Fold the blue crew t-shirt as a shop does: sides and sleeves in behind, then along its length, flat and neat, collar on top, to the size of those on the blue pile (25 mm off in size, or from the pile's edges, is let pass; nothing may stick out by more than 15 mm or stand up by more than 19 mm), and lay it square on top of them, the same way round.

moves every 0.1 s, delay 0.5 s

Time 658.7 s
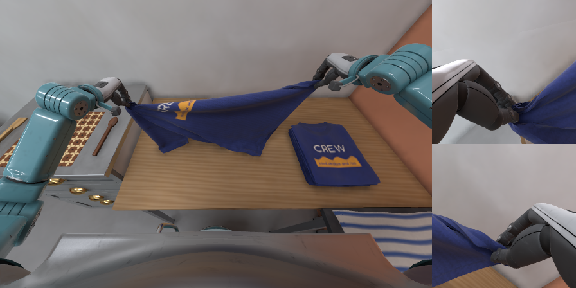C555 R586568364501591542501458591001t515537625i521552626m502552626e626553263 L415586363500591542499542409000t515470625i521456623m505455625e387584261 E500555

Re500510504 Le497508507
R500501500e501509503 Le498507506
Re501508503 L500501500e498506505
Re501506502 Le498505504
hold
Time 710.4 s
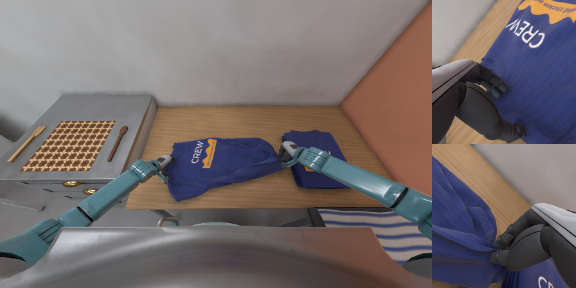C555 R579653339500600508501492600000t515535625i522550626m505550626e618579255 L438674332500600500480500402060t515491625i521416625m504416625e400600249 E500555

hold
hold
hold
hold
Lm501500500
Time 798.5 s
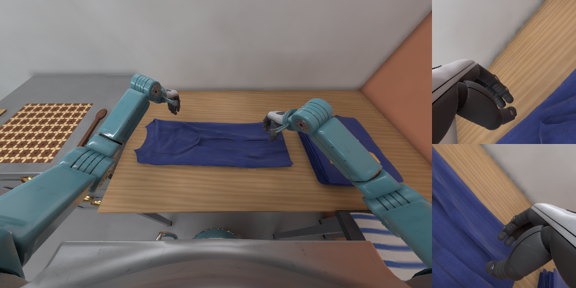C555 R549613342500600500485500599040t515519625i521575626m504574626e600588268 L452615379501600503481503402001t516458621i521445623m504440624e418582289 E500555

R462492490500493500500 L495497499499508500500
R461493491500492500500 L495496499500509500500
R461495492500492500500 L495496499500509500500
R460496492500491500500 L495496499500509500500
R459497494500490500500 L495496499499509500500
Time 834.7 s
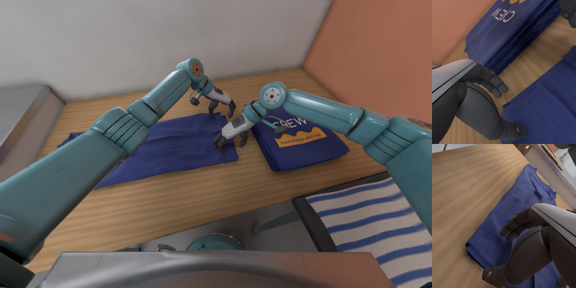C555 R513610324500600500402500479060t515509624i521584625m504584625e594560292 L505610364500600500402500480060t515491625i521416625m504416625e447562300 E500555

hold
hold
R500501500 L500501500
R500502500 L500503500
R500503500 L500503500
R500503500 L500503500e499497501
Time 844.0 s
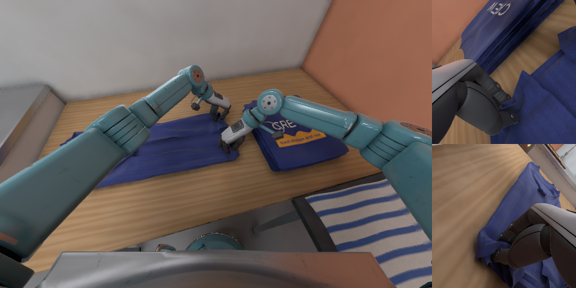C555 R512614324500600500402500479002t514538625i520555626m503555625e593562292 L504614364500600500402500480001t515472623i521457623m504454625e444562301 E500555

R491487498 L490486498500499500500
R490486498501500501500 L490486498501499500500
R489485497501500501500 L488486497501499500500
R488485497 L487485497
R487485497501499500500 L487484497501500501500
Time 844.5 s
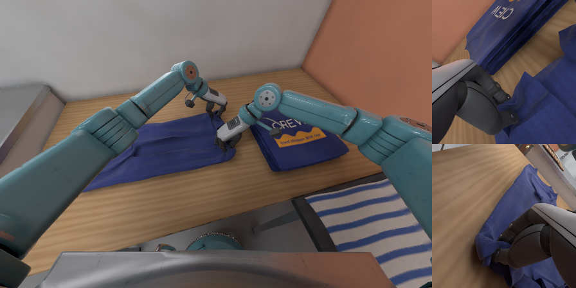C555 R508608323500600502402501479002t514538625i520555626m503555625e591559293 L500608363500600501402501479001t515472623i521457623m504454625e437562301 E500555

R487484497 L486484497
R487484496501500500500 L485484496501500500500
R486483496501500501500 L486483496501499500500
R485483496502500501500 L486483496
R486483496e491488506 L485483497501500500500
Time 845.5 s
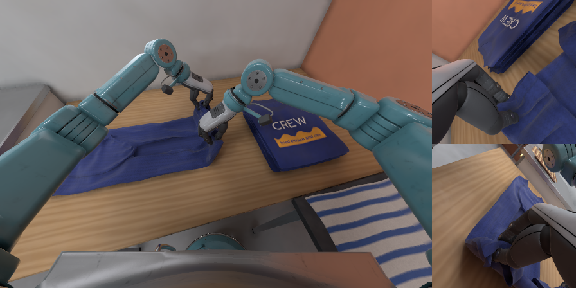C555 R495591319499600506402500478002t515538625i520555626m503555625e583552299 L486592360499600505403500477001t515471623i521457623m504454625e420559299 E500555

R486483497 L485483497501500500500e486491497
R486483497501500500500 L486484497501500500500
R486484497501500500500 L486484497
R487485497 L487484496501500501500
R487485496501500501500 L487485496
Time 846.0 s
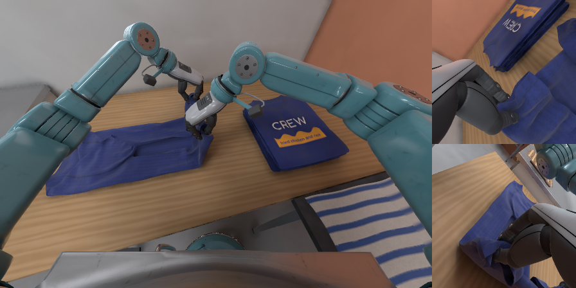C555 R487582318498600508403500478002t515538625i520555626m503555625e577547302 L478582358499600508403500477001t515471623i521457623m504454625e413556298 E500555

R488485496502500501500 L487486497501499500500
R488486497 L488486497501499500500
R489487498501500500500 L489487497501500500500
R490488498 L489488498
R491489497501500500500 L490489498501500501500
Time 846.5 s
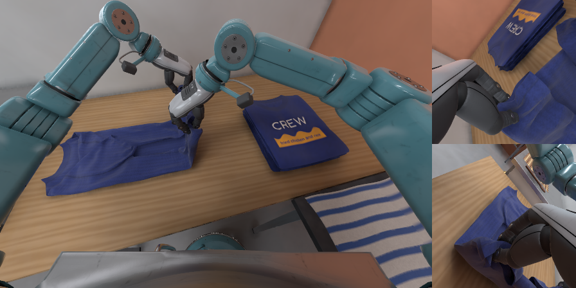C555 R480574316498600510403500477002t515538625i520555626m503555625e571542304 L470574357498599510403500477001t515471623i521457623m504454625e407552297 E500555

R491489497 L490489498
R491490498 L491490498
R492491498501500501500e494491500 L492491498501500500500
R493492498 L493492498
R496495499 L496494499
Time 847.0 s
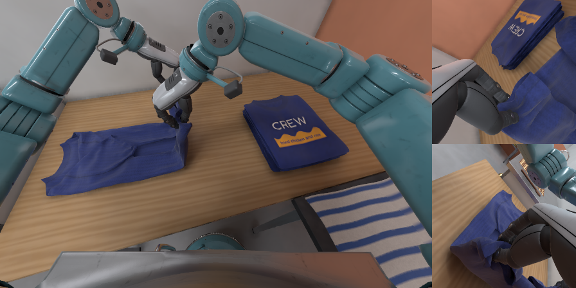C555 R474567315498599512403500477002t515538625i520555626m503555625e565537305 L464567355498599511403501476001t515471623i521457623m504454625e403550295 E500555

hold
hold
hold
hold
hold
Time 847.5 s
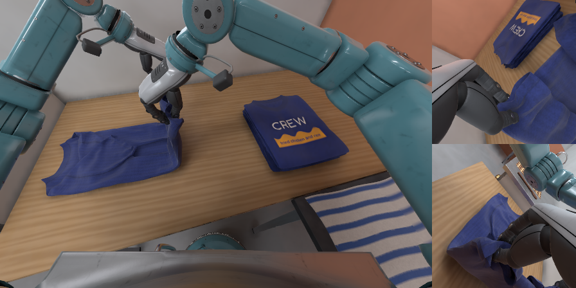C555 R470562314497599513403500477002t515538625i520555626m503555625e562534305 L460562354497599513403501476001t515471623i521457623m504454625e401548295 E500555

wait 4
B500501500
B499507500
B496518500
B493531500
B491542500
B489551500
B488557500
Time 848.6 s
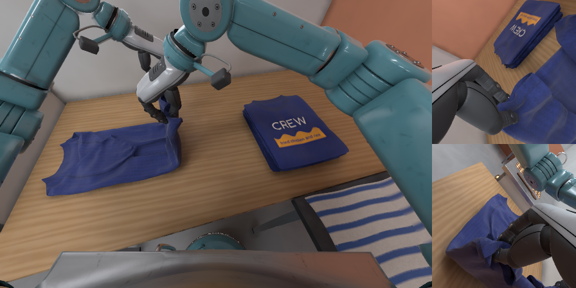C555 R470562314497599513403500477002t515538625i520555626m503555625e561534305 L459562354497599513403500476001t515471623i521457623m504454625e400548294 E500555

B487560500
B487560500
B488557500
B489551500
R501500500 B490543500
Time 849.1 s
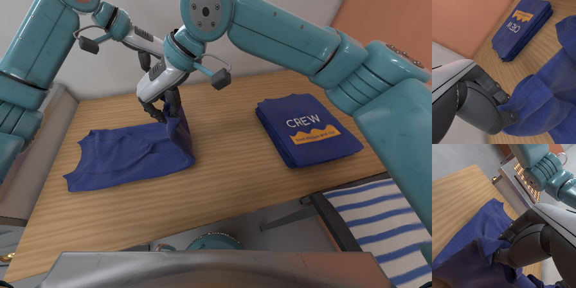C555 R470562314497599513403500477002t515538625i520555626m503555625e558534304 L459562354497599513403500476001t515471623i521457623m504454625e397548294 E500555

B493533500
B496521500
B498509500
L502500500
hold
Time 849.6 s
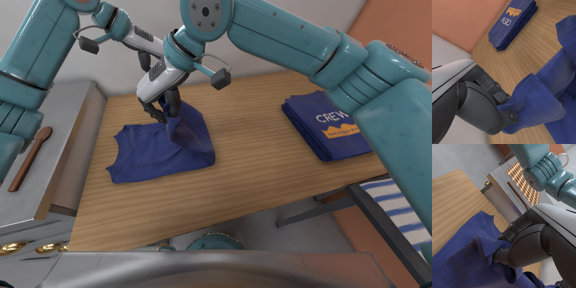C555 R470562314497599513403500477002t515538625i520555626m503555625e560534304 L460562354497599513403501476001t515471623i521457623m504454625e399548294 E500555

hold
hold
hold
hold
hold
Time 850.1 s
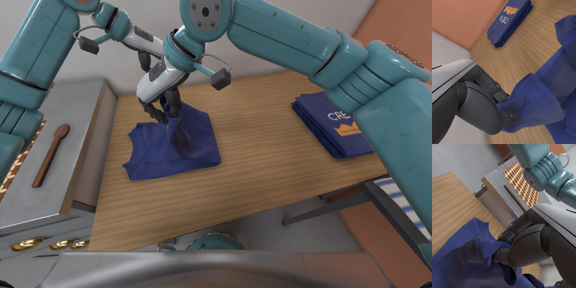C555 R470562314497599513403500477002t515538625i520555626m503555625e562534305 L460562354497599513403501476001t515471623i521457623m504454625e401548295 E500555

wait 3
R497502499 L497503499
R494505499 L495505499
R493507498499500500500 L493507498
R493507498499500501500 L492507498499500500500
R492507498 L492508498
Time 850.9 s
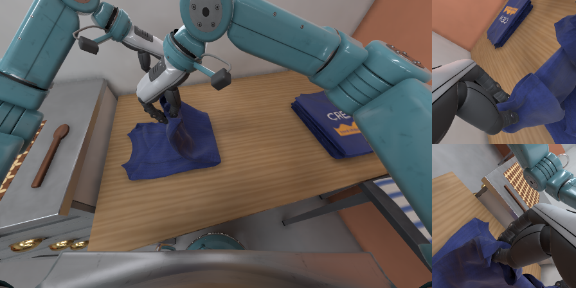C555 R470562314497599513403500477002t515538625i520555626m503555625e562534305 L459562354497599513403500476001t515471623i521457623m504454625e401548295 E500555

R491508498499500501500 L492508498
R491509498 L491509498
R491510498 L490509498499500500500
R490510498499500501500 L490510498
R489510498 L490511498
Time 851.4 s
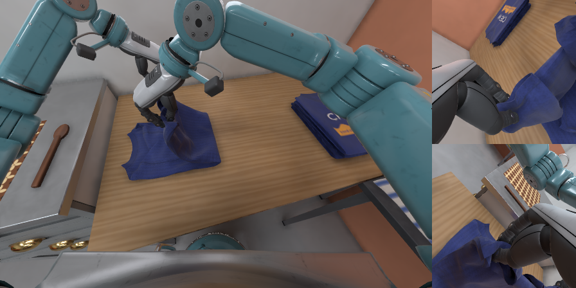C555 R466565313496599512403499477002t515538625i520555626m503555625e559536305 L456565353497599512403500476001t515471623i521457623m504454625e398550293 E500555

R489511498499499501500 L490512497499500500500
R490512497 L489512497
R490513497499500501500 L490513498499500500500
R490514498498500501500 L490514498499500500500
R490515498498500501500 L490514498498500500500
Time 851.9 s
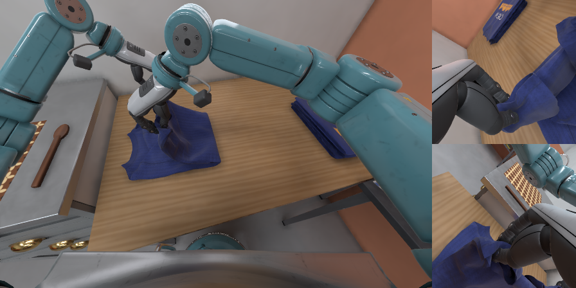C555 R461570311495599510403497477002t515538625i520555626m503555625e555539305 L451570352497599511403500476001t515471623i521457623m504454625e395553290 E500555

R490515498498500501500 L490515498
R491515498499500502500e495501500 L490516498499500500500
R491516497499500501500e496496500 L490516498499500500500
R490515498499500501500e494495500 L490515497498500499500
R490515497498500501500e493498499 L490515497
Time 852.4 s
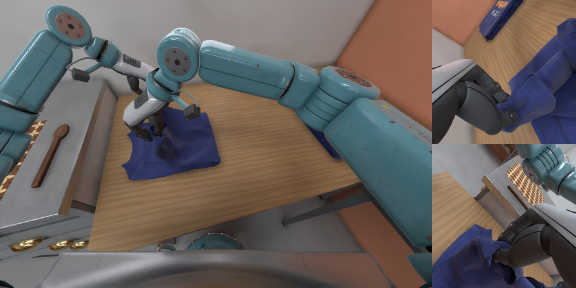C555 R455578310494599508403495476002t515538625i520555626m503555625e551544304 L446577351498600509403500476001t515471623i521457623m504454625e392556286 E500555

R491516498498500501500e493503498 L490516498499500500500
R491516498498500502500e493507498 L491516498499500500500
R491515498e492510498 L491516498
R491515498498500501500e492511497 L491515498499500500500
R491515498498500501500 L491514498498500500500
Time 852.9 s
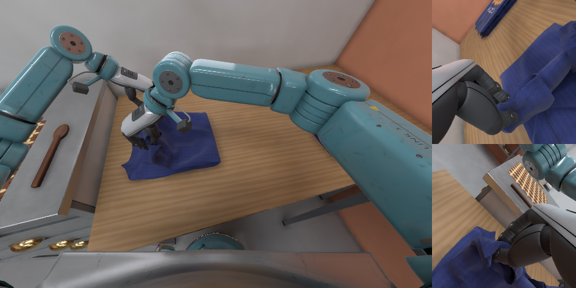C555 R450586309492600505403493476002t515538625i520555626m503555625e548543304 L440586349499600506403500476001t515471623i521457623m504454625e389559282 E500555

R492514498 L491514498
R493514499499500501500 L492514498499500500500
R493513499499500501500 L493513499499500500500
R493513498499500501500 L493513498
R494513498499500501500 L494513498499500500500
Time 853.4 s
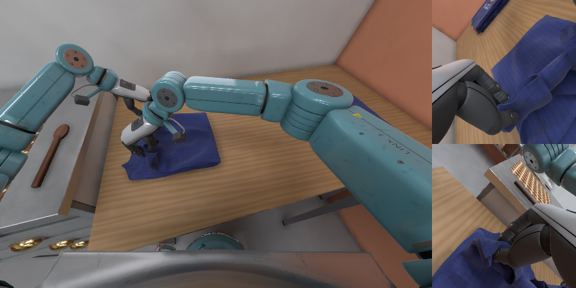C555 R445594308490599501403490476002t515538625i520555626m503555625e543548302 L435594348499600504403500476001t515471623i521457623m504454625e387562280 E500555

R494512498499500501500 L494511499
R494511499499500501500 L494511499499500499500
R495510499499500501500 L495510499
R496510500499500501500 L495509499499500500500
R496509499 L496509499
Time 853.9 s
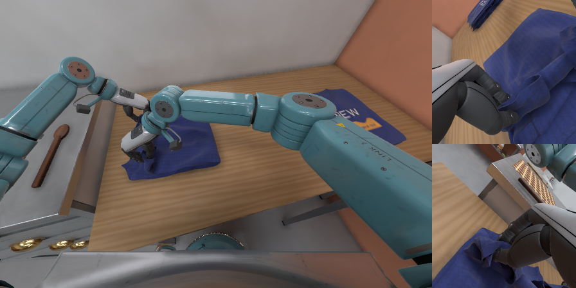C555 R442601307488599499403488477002t515538625i520555626m503555625e540554301 L432601347499600502403500476001t515471623i521457623m504454625e387564278 E500555

R496508499499500500500 L497509499499500500500
L498505500
hold
hold
hold
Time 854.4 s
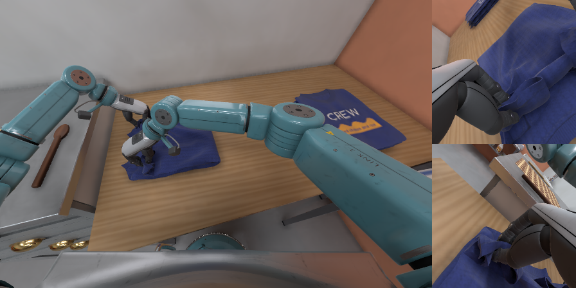C555 R439607306487599497404486477002t515538625i520555626m503555625e537558299 L429607347500600501403500477001t515471623i521457623m504454625e386566276 E500555

R500501500
hold
hold
L501500500
R500501500
hold
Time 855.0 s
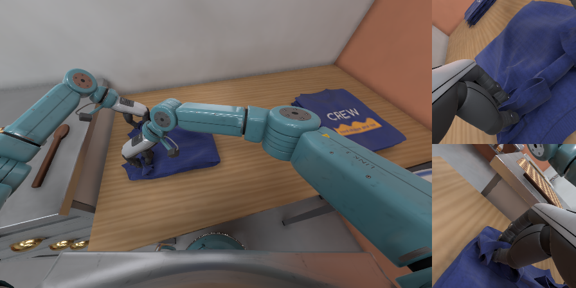C555 R438608306487599497404486477002t515538625i520555626m503555625e536558298 L428608347500600500403500477001t515471623i521457623m504454625e387566276 E500555

hold
hold
hold
hold
hold
hold
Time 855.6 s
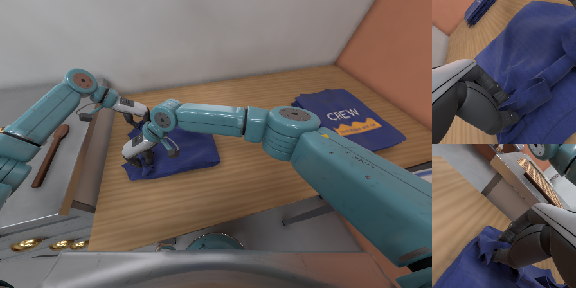C555 R438608306487599497404487477002t515538625i520555626m503555625e536558298 L429608347500600500403500477001t515471623i521457623m504454625e387566276 E500555

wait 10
R499500500499500501500 L498500500t504465486
R498499500t504530485i499481491m502492495 L497500499t503472490i498511494m501504496
R497499499t502505496i500501498m501507499 L496500499t501491498i501488503m500488500
R497500499t500483500i499518500m501517500 L497500499t500509501i501475503m500478501
R497500499500501501500t499478500i498520500m500516500 L497500499t500515501i500473502m499475501
R497500499t499477500i498519499m500516500 L497500499t500516501i499480499m499483499
R497500499t500490499i499508499m500508500 L496500499t500507500i499488499m500490499
R496499499t500498500i500502500m500503500 L496501499
R496499500500501501500 L497501500i500498500
R497500500 L497500500
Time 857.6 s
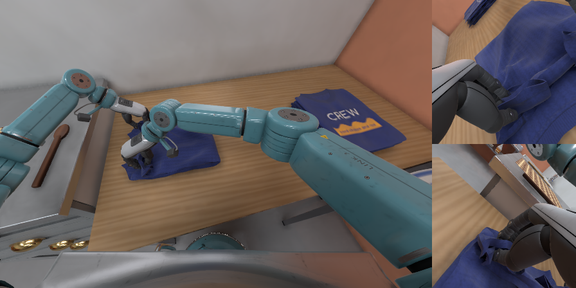C555 R437608306486599496404485477019t516531624i522565626m504566625e535559298 L427608347500600500403500477018t515472624i522440626m505438626e386566276 E500555

R498500500 L497500499
R497500499 L496500499
R497500499499501501500 L497501499
R497500499 L497501499
R497499500 L497500499
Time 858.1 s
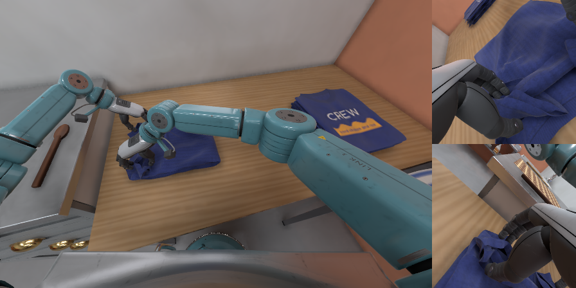C555 R435608305484599496404484479045t515517624i521576625m504576625e534559297 L425608346500600500403500476044t515483624i521424625m504424625e385566275 E500555

R496499499500500501500 L496500499
R495500498500501501500 L495500499
R494500498499502502500 L494501498
R494500498499503502500 L493501498
R494500499499503502500 L492500498
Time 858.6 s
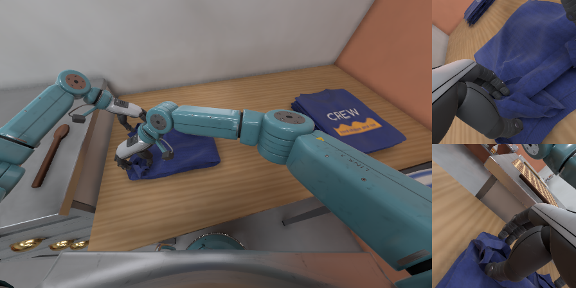C555 R434608305483598496404483480044t515517625i521576625m504576625e533559297 L424608346500600500403500477044t515483624i521424625m504424625e385566274 E500555

R493500499499503502500e498499500 L493500499
R493499499499503503500e498499500 L493500498
R493499498499502502500 L493500498
R493500498499502502500 L493500498
R493500498498503502500 L493501498
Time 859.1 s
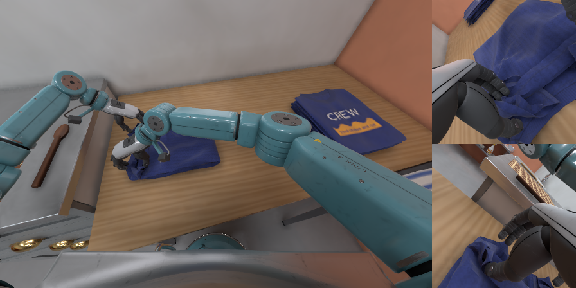C555 R431608304481598495403480483044t515517625i521576625m504576625e532560296 L421608345500600500403500476044t515483624i521424625m504424625e383565273 E500555

R493500498498503502500 L492501499
R493500498499503503500 L492500499
R494500498499503503500 L493500498
R494499499499502502500 L493500498
R494499499499502502500 L494499498
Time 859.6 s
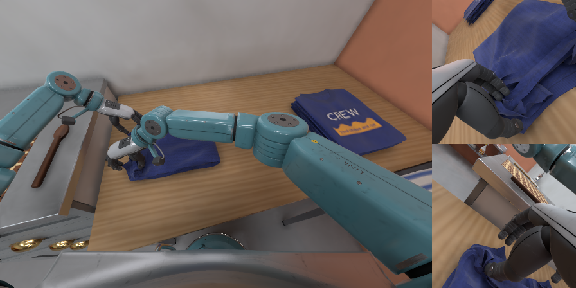C555 R427607304477597494404476488044t515517625i521576625m504576625e530560295 L417608344500600500403500477044t515483624i521424625m504424625e382565272 E500555

R496493499499502501500 L496493498
R499486499500502500500 L499486499
R501482500500502500500 L500482499
R502482501 L500482499e496490500
R501482501499501500500 L500482499
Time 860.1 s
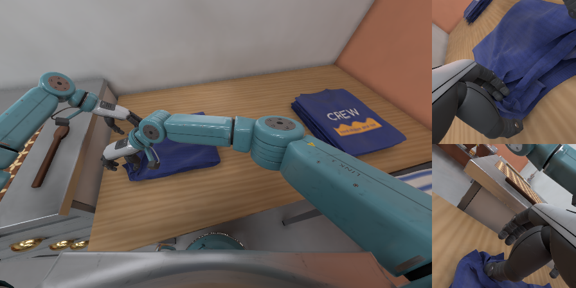C555 R423607303472596493404472493044t515517625i521576625m504576625e529562294 L413608343500600500403500477044t515483624i521424625m504424625e381564271 E500555

R501484500499502500500 L500483499
R501490500 L500490499
hold
hold
hold
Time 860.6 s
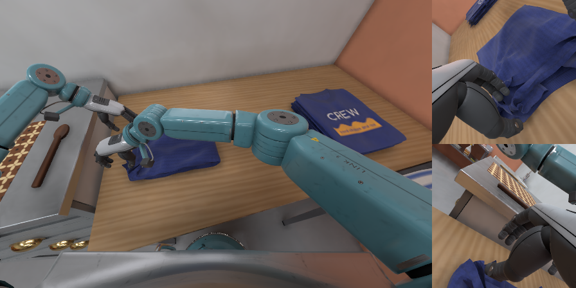C555 R423599303471596493404471496044t515517625i521576625m504576625e530557296 L412601342500600500403500476044t515483624i521424625m504424625e379560271 E500555

R503500500500502499500 L502500501500499500500
R507500501499505499500e508493506 L504500501
R509501502499507499500e510491507 L505500501500498500500
R509501503499508498500 L505500502
R509500503498508498500 L505501502500498500500
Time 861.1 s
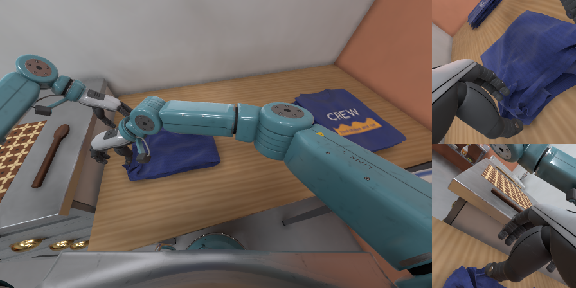C555 R423596303471596493404471498044t515517625i521576625m504576625e531555297 L412597342500600500403500477044t515483624i521424625m504424625e379560271 E500555

R511501503498508498500e510501503 L506501502500498500500
R512500503498509498500e511506502 L506501502500498500500
R512500503498510498500e510505502 L506501502500498500500
R512501503499511497500e509502502 L507501502500498500500
R513501504499512497500 L508500502500498500500
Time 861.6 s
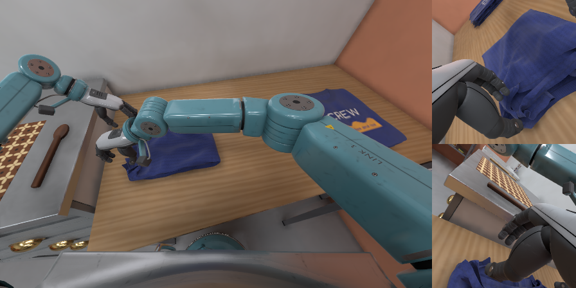C555 R428596304473596494404474510044t515517625i521576625m504576625e535551300 L415597343500600500404500474044t515483624i521424625m504424625e379560271 E500555

R513500503498512497500 L508500502500497500500
R514500504497512497500 L508501503500497500500
R515501504498512497500 L508501503500497500500
R515501504498513497500 L509501503500497500500
R516501504498513497500 L509501503500497500500
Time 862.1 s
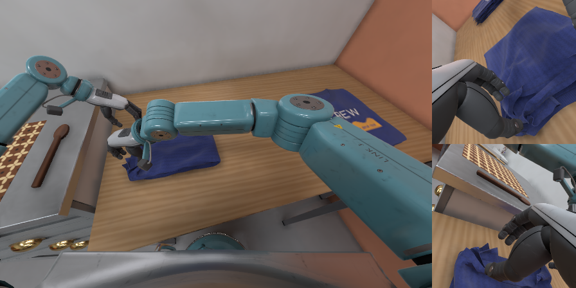C555 R434596305477597496407479529044t515517625i521576625m504576625e541553301 L418598344500600500405500470044t515483624i521424625m504424625e380561272 E500555

R516501504497513496500 L508502503500497500500
R516501504497514496500 L508502502
R516501504498514497500 L509503502500498499500
R517502504498514497500 L509504503500497499500
R518502505498514496500e505497502 L509505503500497500500
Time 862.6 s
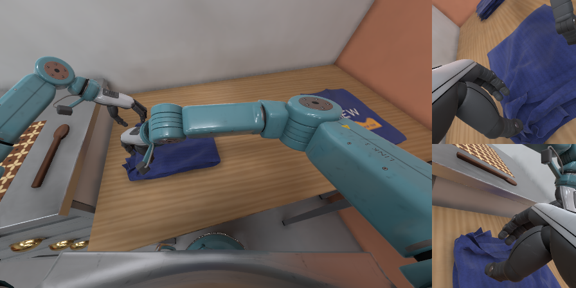C555 R442597308481598497415485551044t515517625i521576625m504576625e546555302 L423598345500600500406500465044t515483624i521424625m504424625e381562273 E500555

R518502506498515496500e504496502 L508505502500498500500
R518502505499515497500 L508505502500498500500
R518503505500514497500 L508504502500497500500
R518503505500514496500 L509505502500497500500
R518503505500514496500 L509505502500498500500
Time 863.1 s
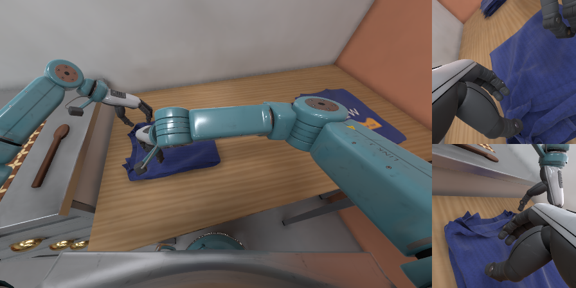C555 R452597310486599497431492572044t515517625i521576625m504576625e549555302 L427600347500600500408500460044t515483624i521424625m504424625e383563274 E500555

R518503505500514497500 L508505502500498500500
R518503505499514497500 L507504502500498500500
R517503505499514497500 L507504502500498500500
R516503505500513497500e501497501 L507504503501498500500
R515503505500512497500e501492502 L508504502500497500500
